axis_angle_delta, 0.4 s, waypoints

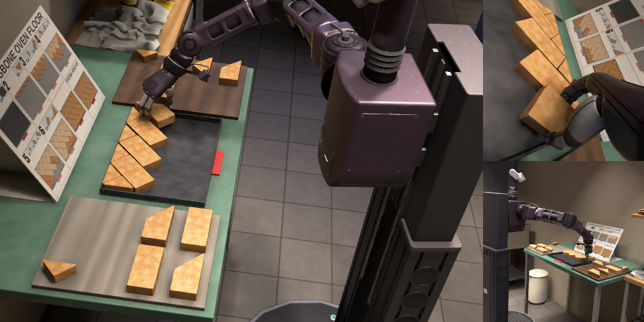R 461 -416 847, 6 -10 -99, 81 58 -1, 49, tips 11 8 104, 20 69 105, 5 70 105, -8 36 47, -19 35 43. Base. Camera 424 962 1876, -11 -75 -65, -99 7 8

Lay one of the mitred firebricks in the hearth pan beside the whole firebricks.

position: 0.4 -0.3 -1.0; rotation: 0.58 -0.81 0.01 10.1; gripper: 3.5; thumb: 0.2 1.4 -0.1; index: 0.0 -0.6 0.0; middle: 0.0 -0.8 -0.1; ring: 0.0 0.1 0.0; little: 0.0 0.0 0.0
base: 0.0 0.0 0.0
